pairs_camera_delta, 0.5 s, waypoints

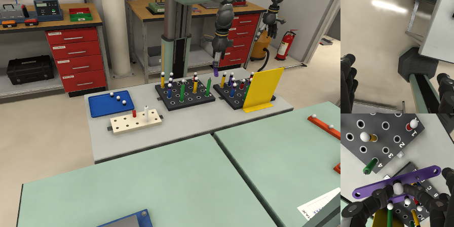R 237 -256 1088, -1 72 70, 29 -67 69, 11, tips 0 -14 143, 23 77 145, 0 15 145, -23 78 145. L 601 -489 1355, -4 76 65, -85 31 -42, 126, tips 0 76 145, 23 -74 147, 0 -74 147, -23 -74 147. Base. Camera 1540, 4 -76 -65

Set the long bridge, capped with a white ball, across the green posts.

R: position x=-63 y=+20 z=-51 rotation rx=-1.2 ry=+26.7 rz=+23.1 grip=-11 thumb thumb_x=+0 thumb_y=+30 thumb_z=-18 index index_x=+0 index_y=+1 index_z=+0 middle middle_x=+0 middle_y=-46 middle_z=-32 ring ring_x=+0 ring_y=+0 ring_z=+0 | L: position x=-1 y=+0 z=+0 | base forward=+0 left=+0 turn_left=+0.0
